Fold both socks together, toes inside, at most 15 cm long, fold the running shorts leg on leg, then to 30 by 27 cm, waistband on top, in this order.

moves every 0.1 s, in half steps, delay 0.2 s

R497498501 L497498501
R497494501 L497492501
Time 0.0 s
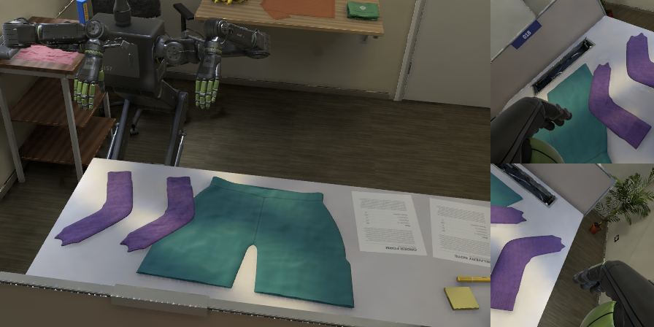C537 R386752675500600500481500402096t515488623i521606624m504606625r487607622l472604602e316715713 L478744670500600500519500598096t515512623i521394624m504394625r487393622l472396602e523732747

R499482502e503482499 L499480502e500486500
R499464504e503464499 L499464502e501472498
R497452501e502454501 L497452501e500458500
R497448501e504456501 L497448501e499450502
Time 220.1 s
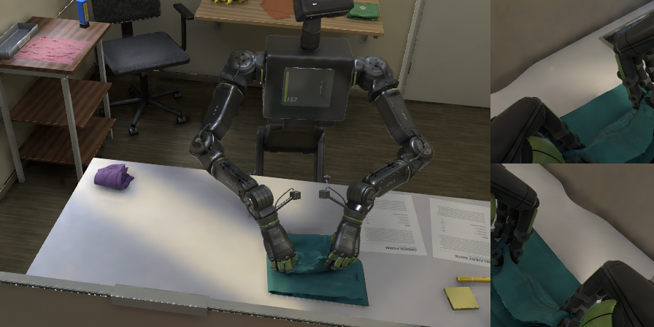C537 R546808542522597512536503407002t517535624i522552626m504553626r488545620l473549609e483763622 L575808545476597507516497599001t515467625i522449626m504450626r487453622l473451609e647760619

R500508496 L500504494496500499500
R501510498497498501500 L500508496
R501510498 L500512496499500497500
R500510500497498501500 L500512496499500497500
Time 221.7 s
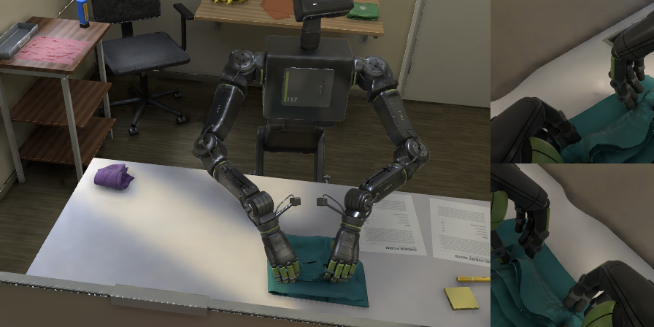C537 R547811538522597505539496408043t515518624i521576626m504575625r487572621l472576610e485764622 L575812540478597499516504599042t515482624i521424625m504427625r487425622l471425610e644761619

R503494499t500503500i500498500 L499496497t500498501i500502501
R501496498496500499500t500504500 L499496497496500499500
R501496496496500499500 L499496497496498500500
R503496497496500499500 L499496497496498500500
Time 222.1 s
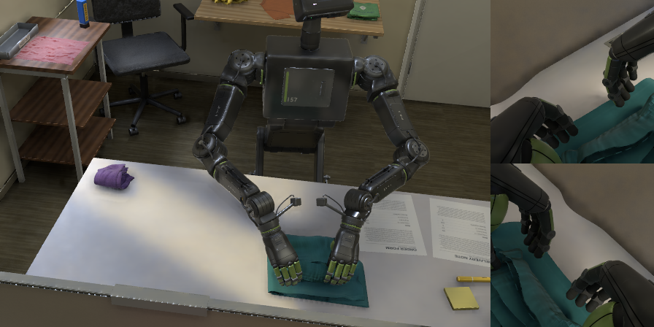C537 R547811537522598502539493408046t515515624i521576625m504576625r487576621l472578609e485765622 L575811539478597497516506598045t515484625i521423625m504423625r487423622l473421609e644762619

R503494497496500499500 L501496498496500500500
R503496499496500499500 L499496497496500500500
hold
L499498502
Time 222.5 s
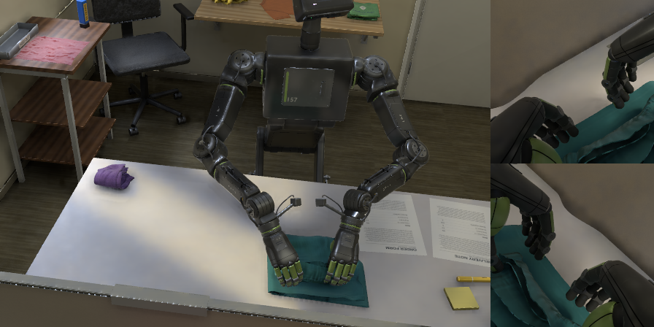C537 R548810536523597500539490408044t515517624i521576625m504576625r487577621l472578609e486765622 L575811538478597494516510598044t515483625i521424626m504423625r487423622l473421609e644762619

hold
hold
hold
hold
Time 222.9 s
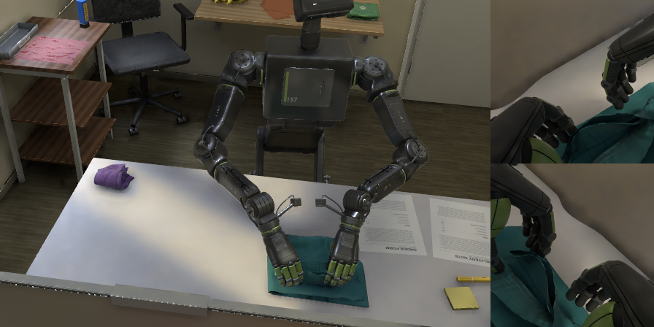C537 R548810536523597499539490408044t515517624i521576625m504576625r487577621l472578609e486765622 L575811538478597493515510598044t515483625i521424626m504423625r487423622l473421609e644762619

hold
R500498496496500500500 L500498496496502499500
R499500491494500500500 L499500491494502498500
R500504489494500500500 L500502489494502500500
R500504489494500500500 L500502489
R500500489494498500500t500501500 L500500489496500500500
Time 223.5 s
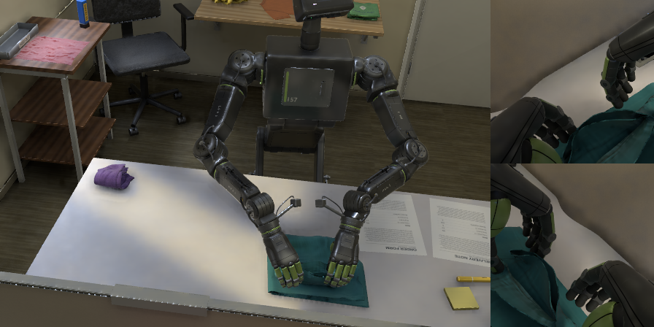C537 R548811534524597496539487409044t515517624i521576625m504576625r487577621l472578609e486766622 L575811536478597490517513598044t515483625i521424626m504423625r487423622l473421609e643763619

R500500489494498498500 L498498488494500500500
R500498489 L500500489494502500500
R499500491496500500500 L500498489
R500498489494498500500 L500498489496500500500
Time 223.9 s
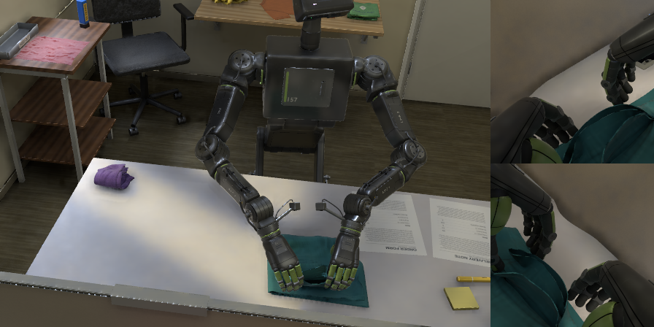C537 R548812531525597493540483410044t515517624i521576625m504576625r487577621l472578609e488766622 L575812533478597487518517597044t515483625i521424626m504423625r487423622l473421609e642763619

R500498489 L500498489494500500500
R498496488496500499500 L500498489
R498498488496500500500 L501496487496502499500
R500500489496498500500 L499496487
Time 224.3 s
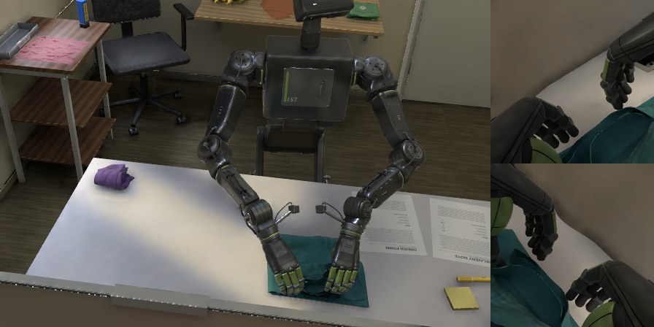C537 R548811528525596490540481411044t515517624i521576625m504576625r487577621l472578609e490765621 L575812530478596484518520596044t515483625i521424626m504423625r487423622l473421609e640763618

R501498487496498499500 L500498489496502500500
R498498488496498499500 L500496489
R498498488t499501501 L503496488496500500500
R500498489496500499500 L501496487
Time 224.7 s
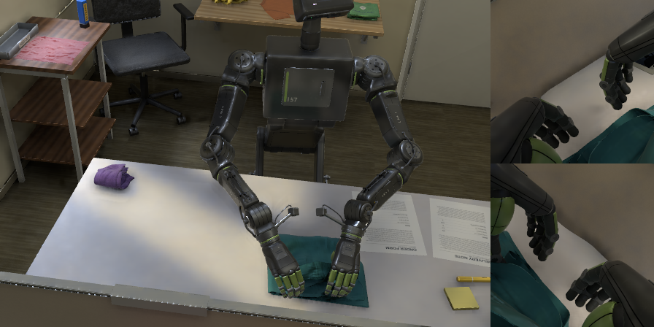C537 R548812525525596488541478412044t515517624i521576625m504576625r487577621l472578609e492764620 L575812527478596482519522596044t515483625i521424626m504423625r487423622l473421609e639762617

R500498489494500498500 L500498489496502500500
R497498490 L499496491496502500500
R499496491496498499500 L501496492496502500500
R501496492496498499500t499500499 L500494489496502500500
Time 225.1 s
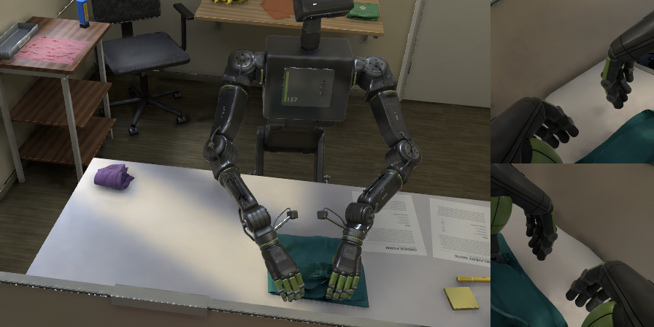C537 R547812522526595485541475412043t515518625i521576625m504576625r487577621l472578609e495764619 L575812524478595480520525595044t515483625i521424626m504423625r487423622l473421609e637762617

R499494493496498499500 L502494490496500500500
R499490493494498498500t499499499 L501492492496500500500
R499488491494498498500 L500490494496502500500
R499488493496498499500t500499500 L500486494496502500500
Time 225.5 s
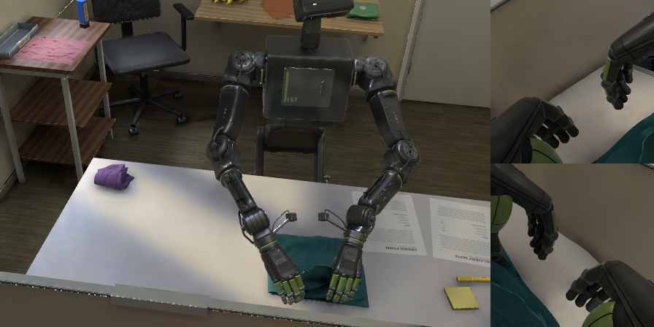C537 R547811520528595484542473414043t515518624i521576625m504576625r487577621l472578609e496763618 L575811521477595477521528594044t515483625i521424626m504423625r487423622l473421609e636761616

R500486494496500499500 L500486494495502502500
R501490498496500499500 L500490496
hold
hold
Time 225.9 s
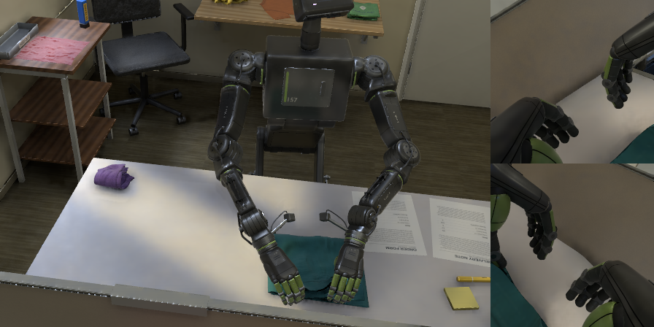C537 R547809517529594481543469415044t514517624i521576625m504576625r487577621l472578609e498762617 L575809519476594474522531593044t515483625i521424626m504423625r487423622l473421609e636761616

hold
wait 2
R500496504
L499496504
R499496504
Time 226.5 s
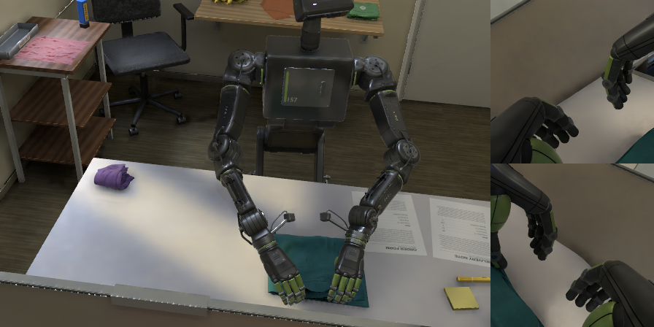C537 R547809517529594480543469415044t514517624i521576625m504576625r487577621l472578609e497762618 L575809519476594474522531592044t515483625i521424626m504423625r487423622l473421609e636761616

hold
L501498503
hold
R500496504t501494500i500506500m500506500r500506500l500507500 Lt500505500i500495500m500495500r500494500l500494500
R500492504t501482500i500518500m500518500r500518500l500517498 L500492504t500517500i500483500m500483500r500483500l500484498
R500488504t500472499i500525500m500528500r500529500l500524493 L500486504t500528498i500476500m500472500r500476500l499477494
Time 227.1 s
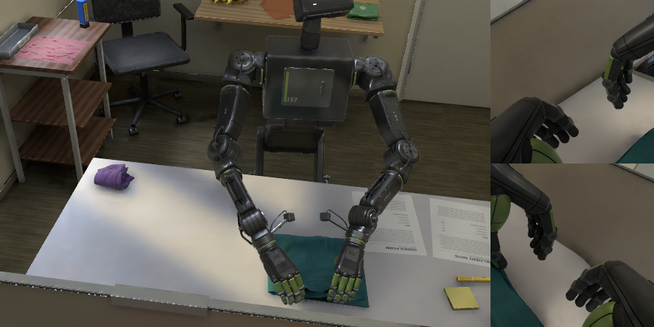C537 R547809517529594480543469415044t514517624i521576625m504577625r487577621l472579609e497762618 L575809519476594474522531592045t515483625i521423626m504423625r487423622l473421609e636761616

R500482504i500519500m500522500 L501484503i500480499m500477500r500481499l500483493
R498482506498500499500t500488498i500510499e490492498 L501484503498500499500t500514498i500488498r500489499
R498482506t500494499i500504499e487492499 L500480504r500494499l500496498
R498480506 L500478504497500501500t500501500r500496500
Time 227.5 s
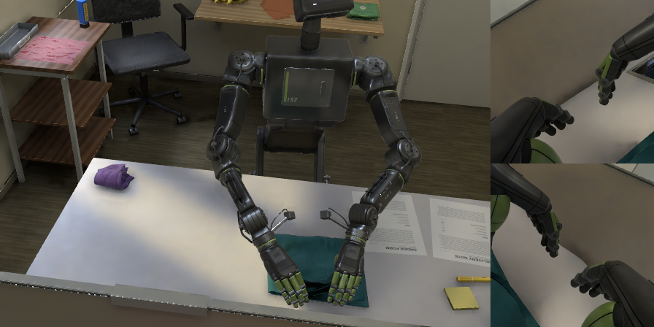C537 R547806518529593480543468415096t515489623i521603625m504605626r487607621l472604603e495762618 L575806519476593474522532592096t515511623i521396625m504394626r487397622l473399604e637760616

R499478508t500499500 L502478505e508490497
R496476509498500499500t500501501 L501478507e509486495
R493476512 L503476508
R488476519500502500500 L507476514
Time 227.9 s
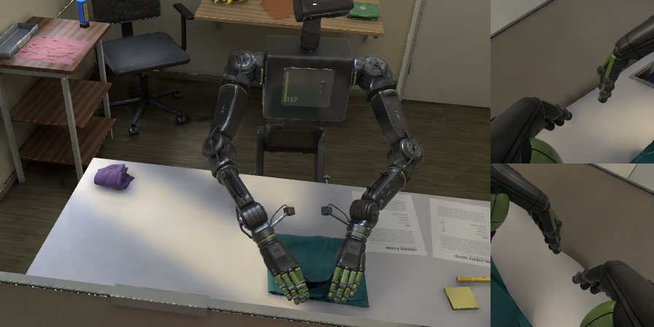C537 R547802518530593479543468415096t515487623i521605624m504606626r487607621l472604602e491761618 L575802520476593473522533592096t515512623i521395624m504394626r487393622l472396602e639758616

R479472530499504502500 L511472522501500498500
R470472542501506503500 L515472528501502496500
R457470552501506503500 L520470536
R450470560500508504500 L525470545501504496500
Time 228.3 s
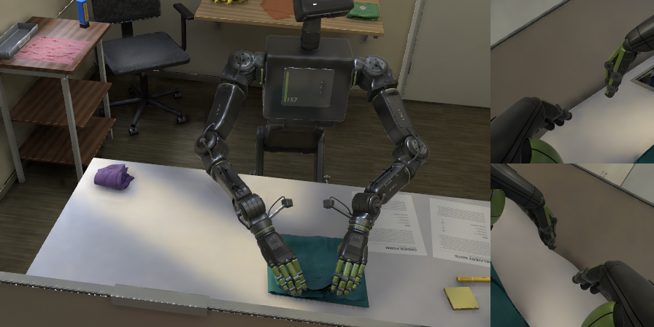C537 R542797524528593478540468414096t515487623i521605624m504606626r487607621l472604602e482762622 L578797524477594473523532592096t515512623i521395624m504394625r487393622l472396602e645757617

R444472568500510504500 L527472550502504494500
R440474573500510504500 L528474552500504494500
R438478574502510505500 L530480555
R437482571502510505500 L531484558501502496500
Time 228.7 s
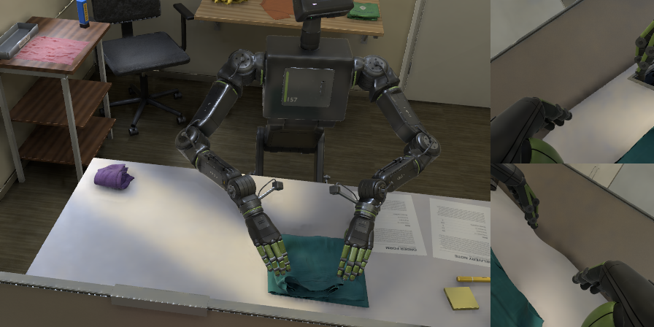C537 R532791537524594476536469412096t515487623i521605624m504606626r487607621l472604602e465763633 L583791532479594474526531592096t515512623i521395624m504394625r487393622l472396602e656755621

R440486569502510505500 L531488556502504494500
R441490567502510505500 L530490553504504495500
R441492565503510503500 L530492555504502495500e541486527
R441494565505510504500 L531494558e542484530
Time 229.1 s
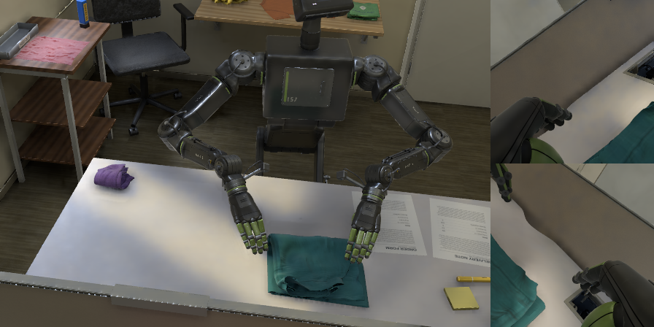C537 R516788554518595475529471409096t515487623i521605624m504606626r487607621l472604602e452761646 L591788546482595475529529591096t515512623i521395624m504394625r487393622l472396602e666754628

R440494564504510506500 L532494558501502496500e540486534
R440494564504510506500 L532496558504502495500
R440494562503508503500 L532494558504502495500
R440496562503508503500 L532496560504502495500
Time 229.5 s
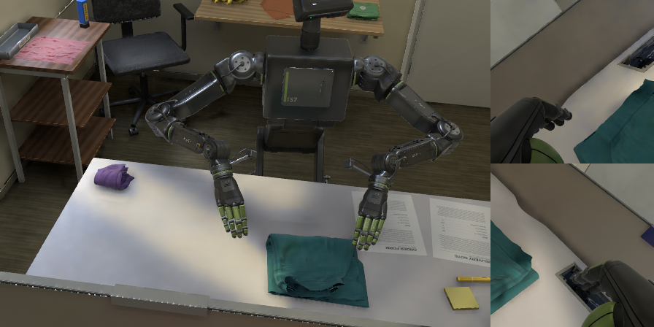C537 R503787568512596476522474406096t515487623i521605624m504606626r487607621l472604602e441754659 L598787558485596477531527591096t515512623i521395624m504394625r487393622l472396602e676751636

R440494562505510504500 L530496560504502495500
R443494561505510504500 L531496558504502495500
R444496557505508504500 L531496556504500495500
R448498554505508504500 L530496555504500495500
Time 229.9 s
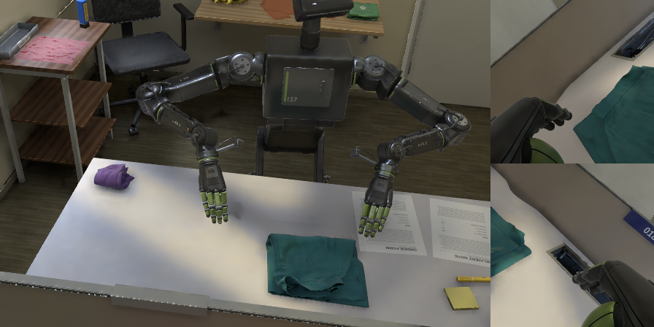C537 R491786580509597478517476404096t515487623i521605624m504606626r487607621l472604602e432741674 L604786570488597479533523591096t515512623i521395624m504394625r487393622l472396602e683748645

R449496551505508504500 L528498552
R453496548505508504500 L527500550503502497500
R456498545503508503500 L524498547504502495500
R459500542504506501500 L520498541
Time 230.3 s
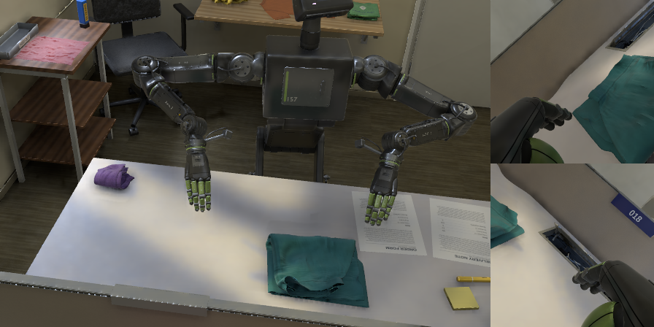C537 R479786592504598480512480403096t515487623i521605624m504606626r487607621l472604602e430722685 L610786582491598482534520592096t515512623i521395624m504394625r487393622l472396602e690743654

R464498535504506501500 L518500535501500496500
R471498529e507462525 L516498530
R482498517501502503500e504484517 L510498517
L504500506
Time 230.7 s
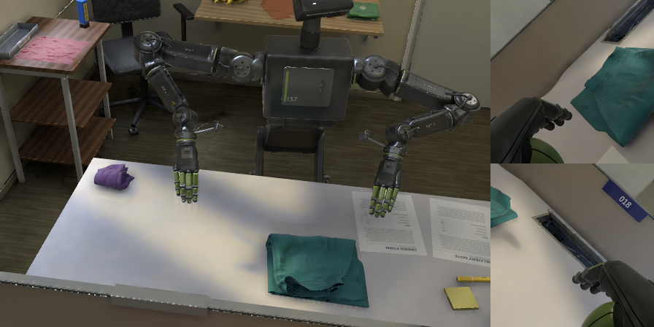C537 R470786601502598482507482402096t515487623i521605624m504606626r487607621l472604602e431709691 L615786591494598483535518592096t515512623i521395624m504394625r487393622l472396602e693739661

hold
hold
hold
hold
